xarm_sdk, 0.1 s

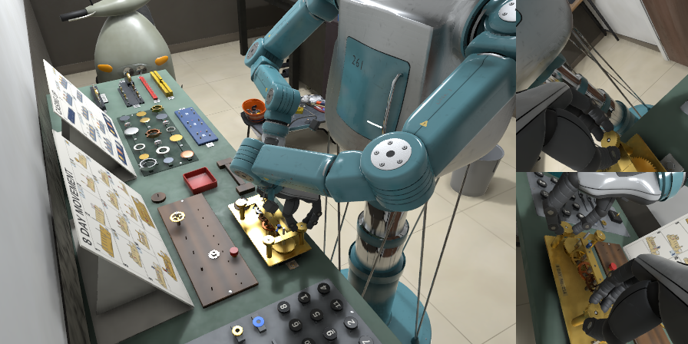R 330 -68 82, 0 -1 -100, 79 61 -1, 17, tips 16 30 124, 24 61 125, 7 62 125. L 330 74 82, 0 0 -100, 100 -5 0, 17, tips 15 -30 124, 23 -63 125, 6 -62 125. Base. Camera 692 640 717, -34 -73 -59, -89 45 -4
right.set_servo_cartesian([329.8, -68.3, 81.8, -179.5, 0.4, 127.5])
right.set_gripper_position(150)
right.move_thumb(15.9, 29.7, 123.8)
right.move_index(24.1, 61.3, 125.1)
right.move_middle(6.6, 62.1, 125.0)
left.set_servo_cartesian([329.9, 73.6, 82.4, 179.8, -0.2, 87.4])
left.set_gripper_position(154)
left.move_thumb(14.7, -29.8, 123.7)
left.move_index(23.3, -62.7, 124.8)
left.move_middle(5.9, -61.5, 124.8)
base.move(0.0, 0.0, 0.0)

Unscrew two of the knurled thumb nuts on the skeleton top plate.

right.set_servo_cartesian([329.9, -68.1, 81.6, -179.5, -0.3, 154.0])
right.set_gripper_position(18)
right.move_thumb(15.6, 40.2, 121.0)
right.move_index(23.0, 55.7, 123.4)
right.move_middle(6.3, 56.4, 122.9)
left.set_servo_cartesian([329.6, 74.6, 82.3, 179.8, -0.2, 113.4])
left.set_gripper_position(24)
left.move_thumb(16.6, -40.1, 120.8)
left.move_index(22.8, -59.1, 123.8)
left.move_middle(5.7, -56.8, 123.1)
